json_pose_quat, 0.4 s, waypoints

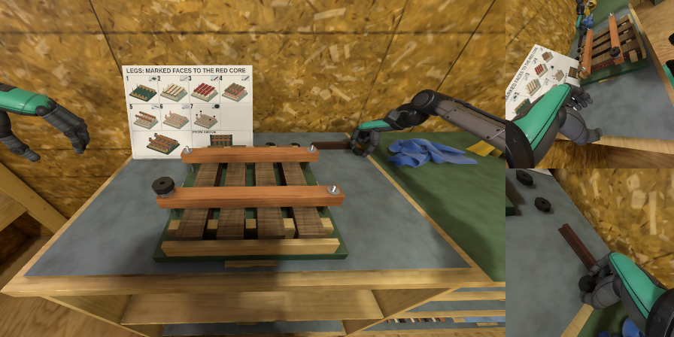R 705 -383 410, 0 0 -100, 92 40 0, 17, tips 15 24 124, 16 69 125, 7 43 71, -10 40 63, -21 39 57. L 474 390 558, 0 0 -100, -44 90 0, 55, tips 15 -12 124, 21 -82 126, 4 -81 125, -13 -82 122, -28 -84 109. Base. Head 0 26. Camera 192 0 740, 78 0 -63, 0 -100 0
{"right": {"position": [0.705, -0.383, 0.410], "rotation": [0.001, -0.549, -0.836, -0.001], "gripper": 0.017, "thumb": [0.015, 0.024, 0.124], "index": [0.016, 0.069, 0.125], "middle": [0.007, 0.043, 0.071], "ring": [-0.010, 0.040, 0.063], "little": [-0.021, 0.039, 0.057]}, "left": {"position": [0.474, 0.390, 0.558], "rotation": [0.001, 0.227, -0.974, 0.000], "gripper": 0.055, "thumb": [0.015, -0.012, 0.124], "index": [0.021, -0.082, 0.126], "middle": [0.004, -0.081, 0.125], "ring": [-0.013, -0.082, 0.122], "little": [-0.028, -0.084, 0.109]}, "base": [0.000, 0.000, 0.000], "head": [0.000, 0.452]}

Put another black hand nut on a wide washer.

{"right": {"position": [0.705, -0.383, 0.427], "gripper": 0.002, "thumb": [0.016, 0.037, 0.121], "index": [0.017, 0.055, 0.122], "middle": [0.007, 0.043, 0.066], "ring": [-0.010, 0.040, 0.058], "little": [-0.020, 0.040, 0.054]}, "left": {"middle": [0.004, -0.082, 0.125]}}
